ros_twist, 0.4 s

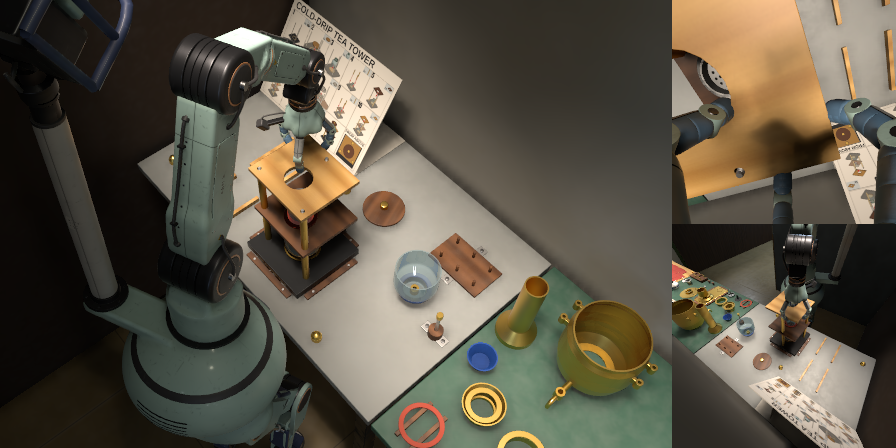R 383 -6 1022, -1 0 -100, 97 25 -1, 78, tips 0 -51 146, 40 21 146, -39 21 146. Base. Camera -525 -499 2256, 51 23 -83, 42 -91 1

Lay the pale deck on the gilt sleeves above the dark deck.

twist: {linear: {x: 0.002, y: 0.001, z: -0.010}, angular: {x: 0.00, y: 0.00, z: 0.00}}
gripper: {position: 0.063}
thumb: {thumb_x: 0.000, thumb_y: 0.000, thumb_z: 0.000}
index: {index_x: 0.003, index_y: -0.001, index_z: 0.002}
middle: {middle_x: -0.002, middle_y: -0.001, middle_z: 0.000}
cmd_vel: {linear: {x: 0.000, y: 0.000}, angular: {z: 0.000}}
